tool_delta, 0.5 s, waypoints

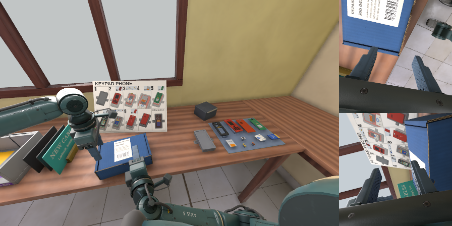R -129 407 291, -35 14 93, 7 99 -12, 51. L -266 372 286, 0 100 1, 35 1 -94, 60. Base. Head -14 35. Camera 541, 0 58 81, 100 0 0

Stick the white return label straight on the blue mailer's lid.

R551447482500500500509 L500500500500500500500 B500500500
